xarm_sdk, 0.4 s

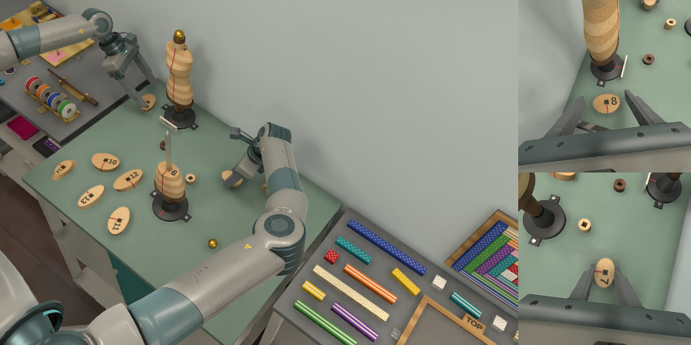R 737 -65 22, -7 36 -93, 98 20 0, 42. L 787 319 56, 20 -47 -86, -92 -40 0, 90. Base. Camera 51 -503 1199, 52 27 -81, 60 -79 13
right.set_servo_cartesian([737.3, -64.9, 22.5, 180.0, -21.8, 101.3])
right.set_gripper_position(277)
left.set_servo_cartesian([787.2, 319.0, 56.1, 179.8, -31.0, -66.4])
left.set_gripper_position(596)
base.move(0.0, 0.0, 0.0)

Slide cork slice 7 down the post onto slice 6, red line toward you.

right.set_servo_cartesian([727.0, -61.0, 116.9, 180.4, -21.9, 99.1])
right.set_gripper_position(199)
left.set_servo_cartesian([787.2, 318.9, 56.2, 179.8, -31.0, -66.4])
base.move(-0.1, -0.1, 0.0)
